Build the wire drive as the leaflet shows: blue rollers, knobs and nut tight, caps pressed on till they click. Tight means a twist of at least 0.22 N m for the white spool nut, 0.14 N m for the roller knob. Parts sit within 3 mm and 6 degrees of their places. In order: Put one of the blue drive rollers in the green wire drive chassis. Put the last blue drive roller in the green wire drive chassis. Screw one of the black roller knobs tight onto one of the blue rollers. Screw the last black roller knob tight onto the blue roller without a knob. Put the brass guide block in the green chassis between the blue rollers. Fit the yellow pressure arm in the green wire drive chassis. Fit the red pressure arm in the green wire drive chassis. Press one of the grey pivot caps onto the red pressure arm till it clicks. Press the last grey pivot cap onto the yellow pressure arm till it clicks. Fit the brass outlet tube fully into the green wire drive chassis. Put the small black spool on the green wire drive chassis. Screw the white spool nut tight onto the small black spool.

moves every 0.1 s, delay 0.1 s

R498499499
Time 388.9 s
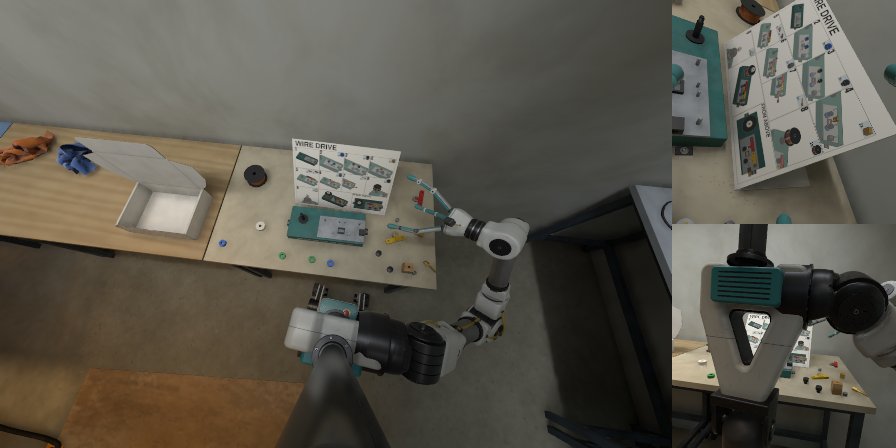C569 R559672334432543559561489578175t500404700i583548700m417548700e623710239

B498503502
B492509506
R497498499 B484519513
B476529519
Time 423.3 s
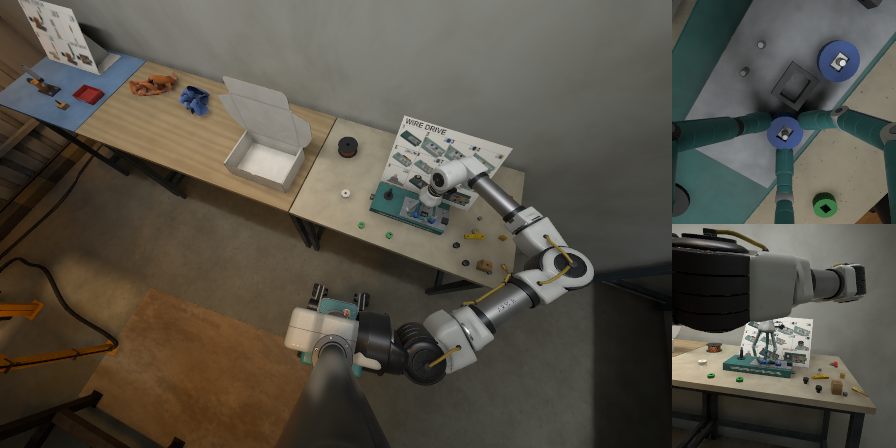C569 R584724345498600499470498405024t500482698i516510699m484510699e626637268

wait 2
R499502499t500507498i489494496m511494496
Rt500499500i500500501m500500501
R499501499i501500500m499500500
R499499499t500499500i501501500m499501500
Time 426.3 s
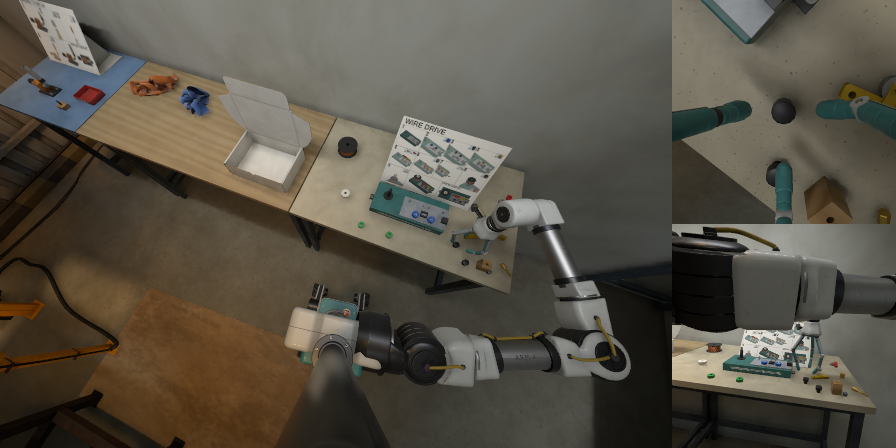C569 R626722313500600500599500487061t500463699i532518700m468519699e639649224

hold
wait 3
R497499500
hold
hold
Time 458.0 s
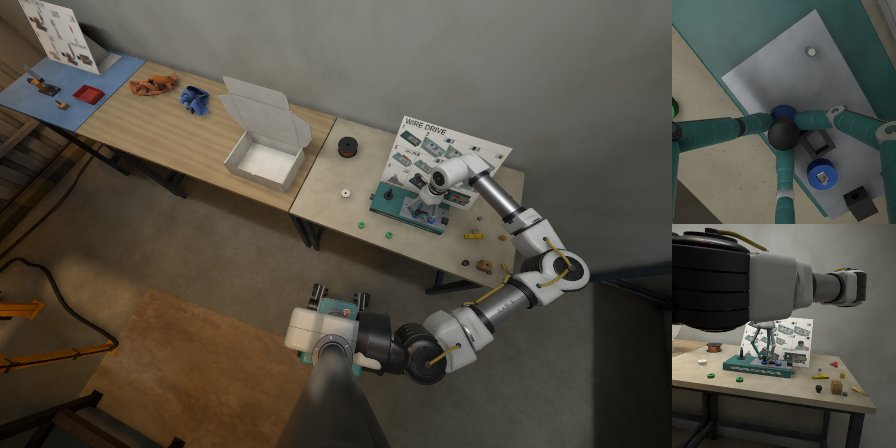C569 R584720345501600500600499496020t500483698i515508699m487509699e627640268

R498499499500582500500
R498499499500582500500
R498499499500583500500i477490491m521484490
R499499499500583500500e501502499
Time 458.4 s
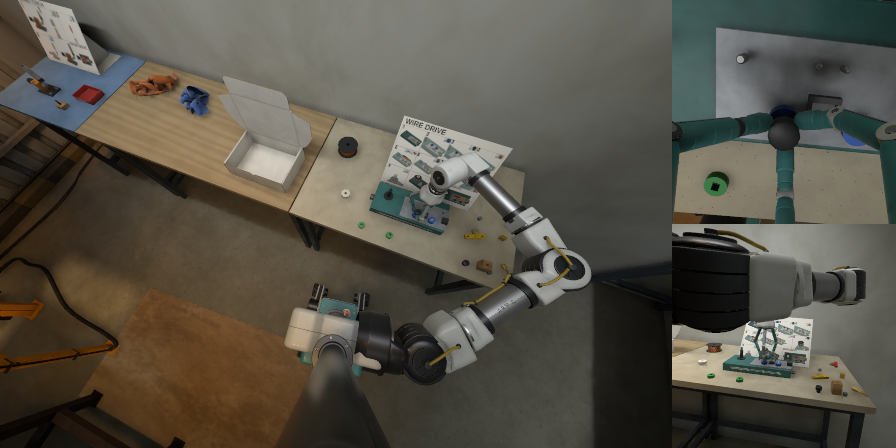C569 R584720345500600499561499421020t500483698i515508699m487509699e627639268

R499499499500583499500
R499499499500582499500
R498499499500582499500e500499500
R499499499500582500500
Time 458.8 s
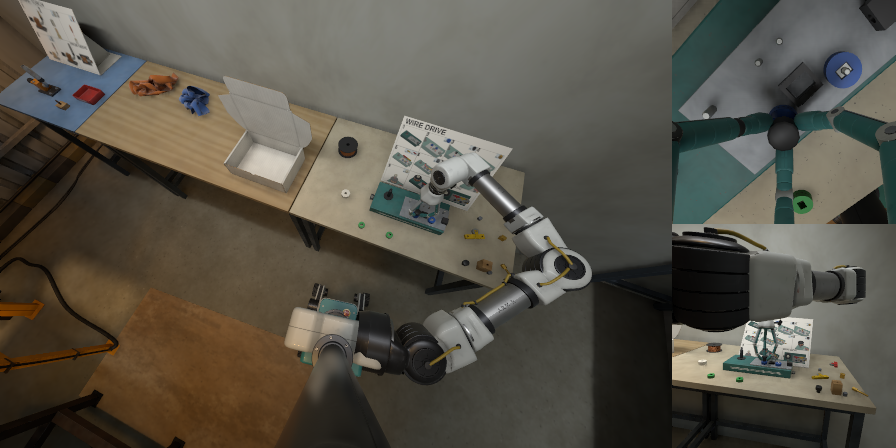C569 R584720345500600499479499402020t500483698i514508699m486508699e627638268

R499499499500582500500
R499499499500582500500
R499499499500582499500
R499499499500583499500
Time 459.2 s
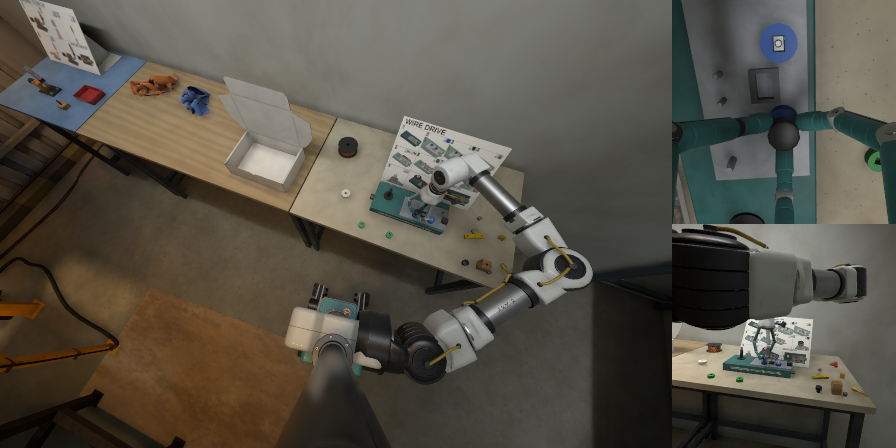C569 R584721346499600499412499453020t500483698i514508699m486508699e627638268

R499499499500583499500
R499499499500583500500
R499499499500578500500
R499499499500558500500
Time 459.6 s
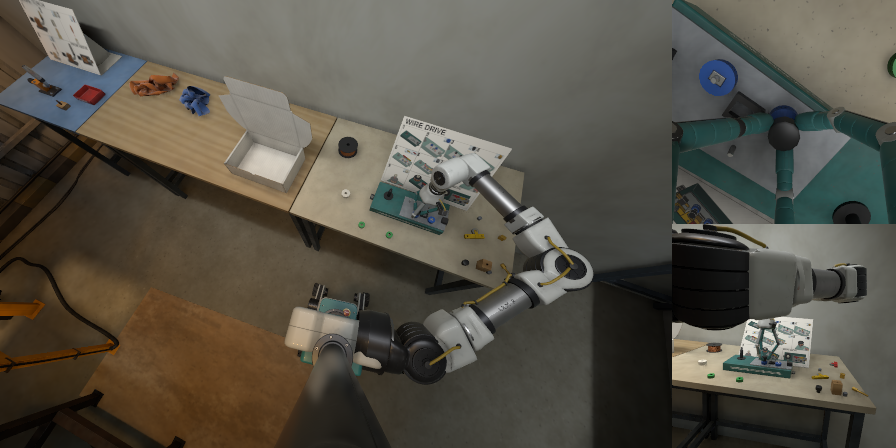C569 R584721346499600500407500537020t500483698i514508699m486509699e627638268

hold
R498499498500515500500
hold
R498499498500502500500
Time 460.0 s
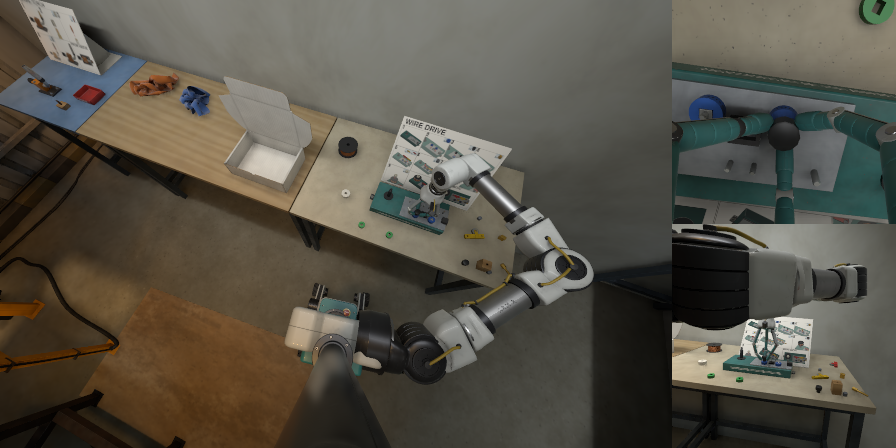C569 R584721346499600500428499570020t500483698i514508699m486509699e627638268

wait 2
Rt500511497i483492494m516487493
Rt500504499i494497498m506496498
R499499499500499500500t500499500i501500500m500501500
R499499499500495500500t500499500i501501500m499500500
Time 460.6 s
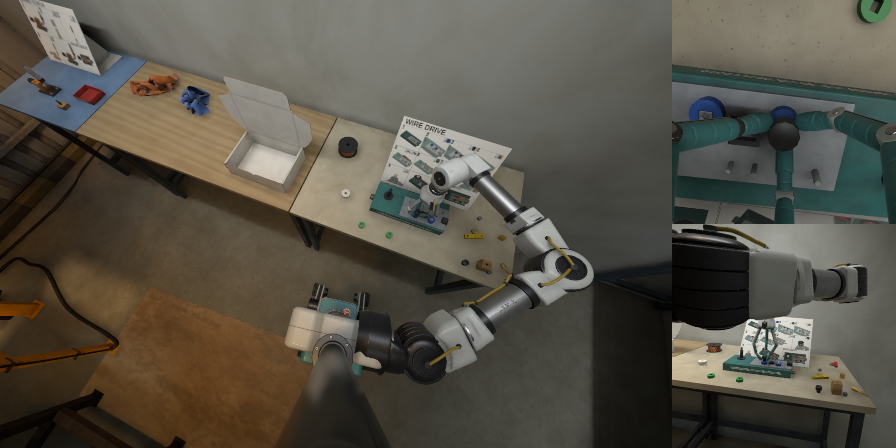C569 R584721345499600500429499570022t500483699i515509699m485509700e627638268

R498499499500476500500t500498500i501501500m499500500
R498500499500455500500t500498500i501501500m498500500
R498500499500437500500t500495500i505502500m495503500
R498500499500428500500m495503500
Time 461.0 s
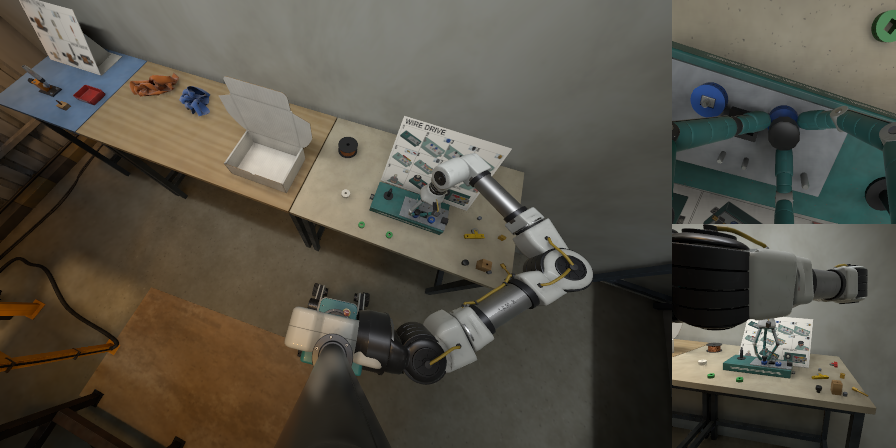C569 R584720346499600500413499549027t500480699i517510699m483510700e627638268

R498500499500424500500t500497501
R498500499500422500500e499496502
R498500499500422500500t500499500
R498499500501422500500t500499500
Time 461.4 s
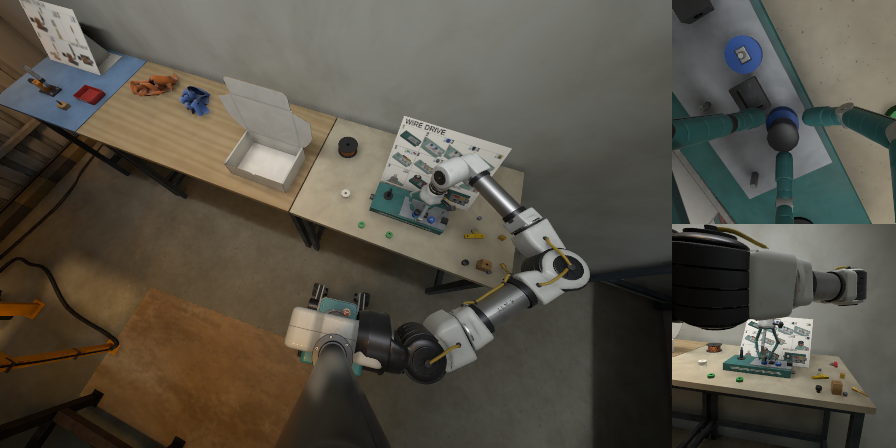C569 R584721345499600499404499472036t500476699i521512699m479513700e627640268

R498499499501422500500e501503500
R499500499500422500500
R499500499500422500500
R498500499500422500500
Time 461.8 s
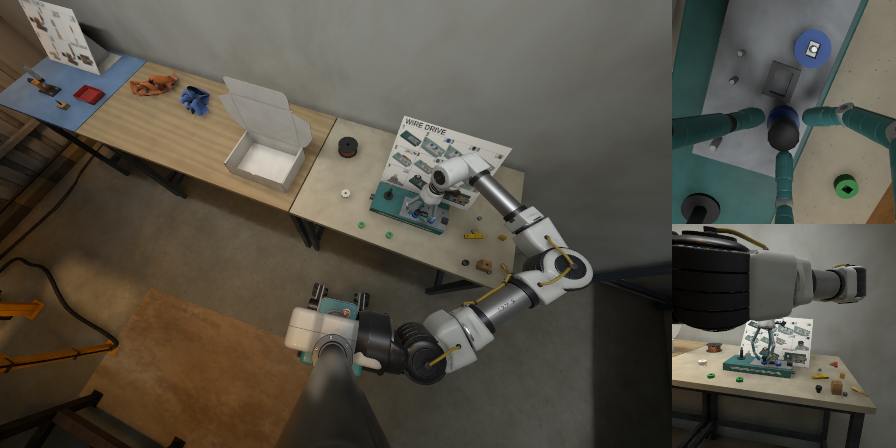C569 R584720345500600499455499411037t500475699i521512699m478513700e627638268

R498500499500422500500i501500500e502508499
R498500499500422500500
R498500499500423500500e501506500
R498500499500423500500
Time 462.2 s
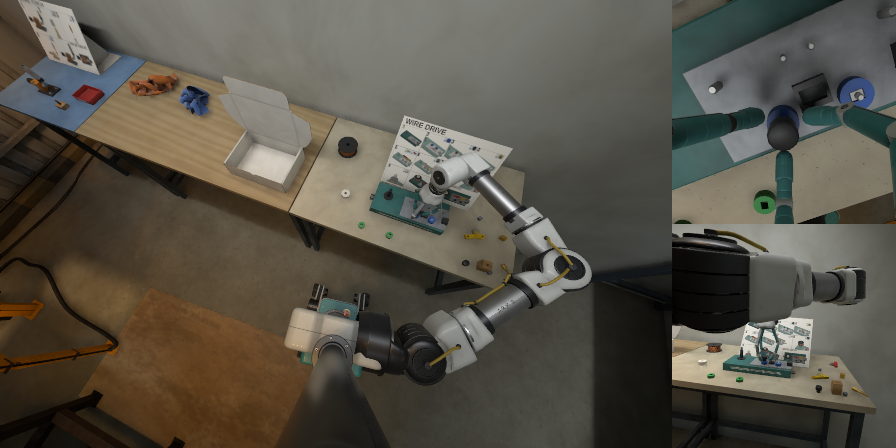C569 R584719345500600499535499406037t500475699i522512699m478513700e627638268

R498500499500422500500
R499500499500422501500e502506498
R499499499500422501500
R499500499500422501500
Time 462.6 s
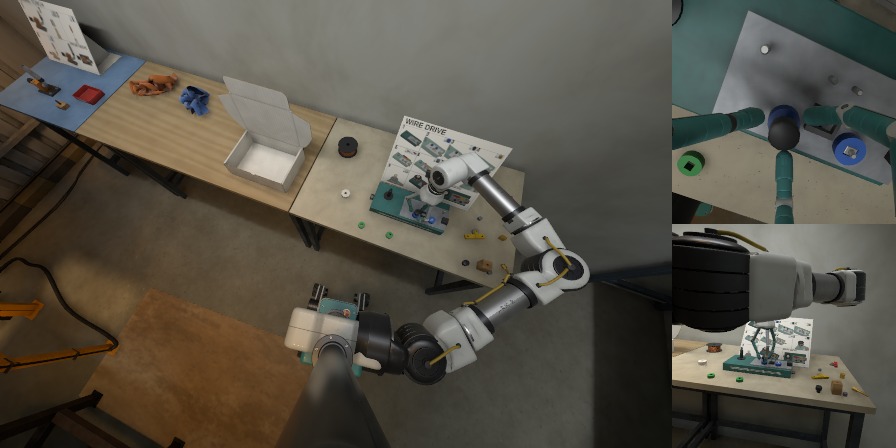C569 R584720345501600499593499462038t500475699i522512699m478513700e627640268

R498500499500422500500
R498500499500422500500e502506498
R498499499500422500500
R498499499500426500500
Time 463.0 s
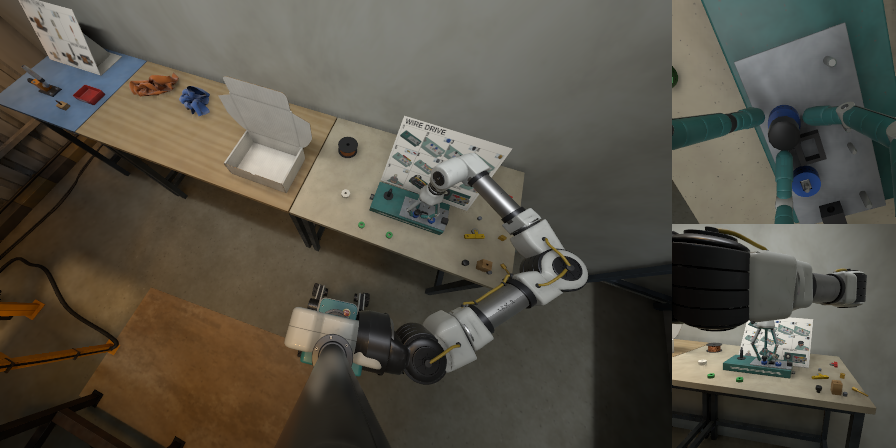C569 R584720345501600500591500542038t500475699i522512699m478513700e627641268

R498500499500445500500
hold
R498500499500486500500
hold
